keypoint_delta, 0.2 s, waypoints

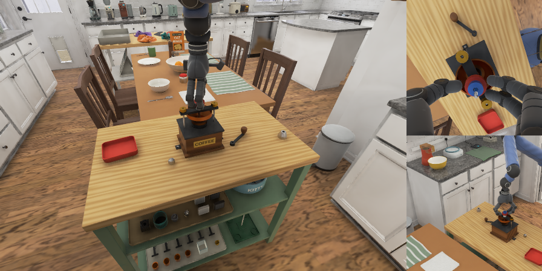R -16 334 622, 0 100 0, -18 0 -98, 45, tips 0 -35 159, 15 33 160, -15 33 160. Base. Head -3 38. Camera 525, 0 62 79, 100 0 0

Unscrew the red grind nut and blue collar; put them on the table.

R500500499528501493471501508t500499500i500500500m500500500 B500500500 E501500
